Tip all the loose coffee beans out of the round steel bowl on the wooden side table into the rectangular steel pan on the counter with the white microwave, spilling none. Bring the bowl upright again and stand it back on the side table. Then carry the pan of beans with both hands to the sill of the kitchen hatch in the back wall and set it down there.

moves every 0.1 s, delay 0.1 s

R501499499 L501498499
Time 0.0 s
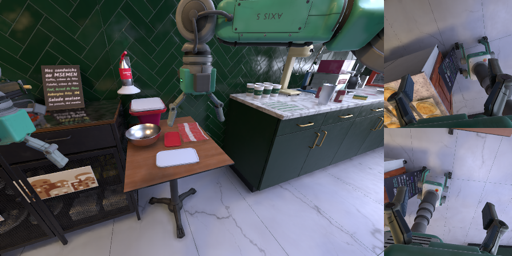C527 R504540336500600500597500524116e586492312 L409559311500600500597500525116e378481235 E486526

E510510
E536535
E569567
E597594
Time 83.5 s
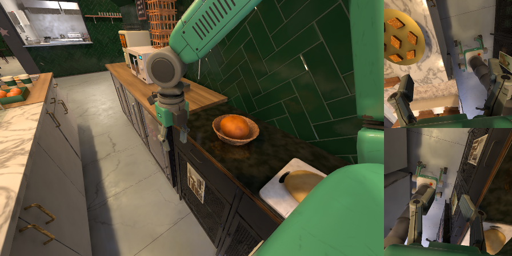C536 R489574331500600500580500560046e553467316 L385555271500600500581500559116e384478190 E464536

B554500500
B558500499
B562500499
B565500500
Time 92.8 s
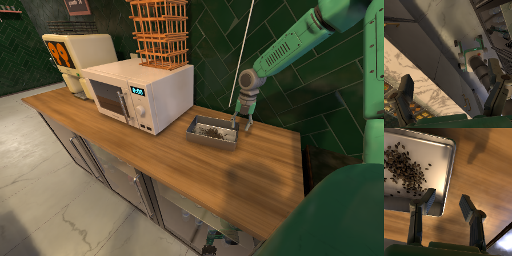C536 R556597383500600500593500464046e586482330 L385555271500600500581500559116e384478189 E464536

R499525499e493516516
R500523499500498500500e494515514
R500518499e494513512
R500512499e495510509
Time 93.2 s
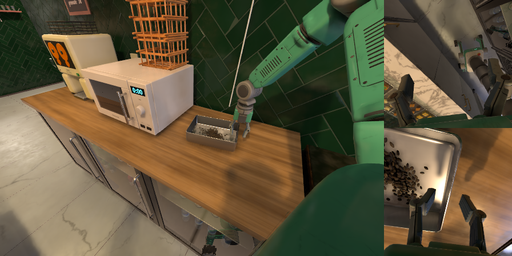C536 R556608383500600499594500466046e583487336 L385555271500600500581500559116e384478189 E464536

R499507499e497507507
R499502499
hold
hold
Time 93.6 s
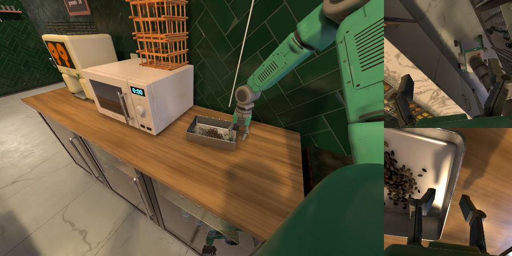C536 R556611384500600500594500466046e582490338 L385555271500600500581500559116e384478189 E464536

R500498498500500500460
R500498498500500500460
R500498499501500500460
R500498499501500500461
hold
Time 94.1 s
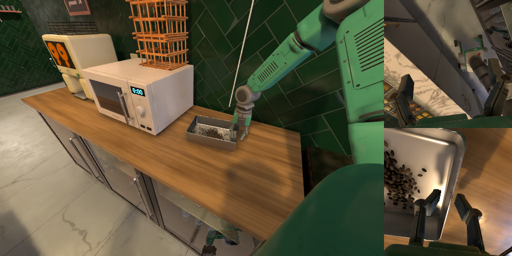C536 R556611384500600500594500466004e582490338 L385555271500600500581500559116e384478189 E464536

hold
R500498498500500500500
hold
hold
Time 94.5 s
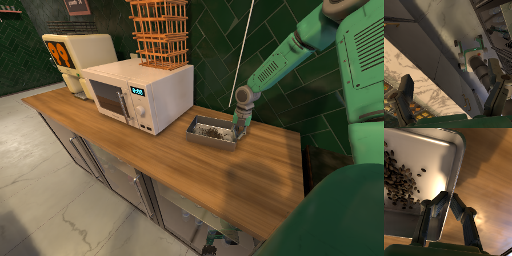C536 R556611384500600500594500467003e582490338 L385555271500600500581500559116e384478189 E464536

hold
R499498497500499500500 L504500501500500500489
R498498496 L509502504500501500461
R496498493500498500500 L516505510500502500500
R494498491500496500500 L522508515500502500460
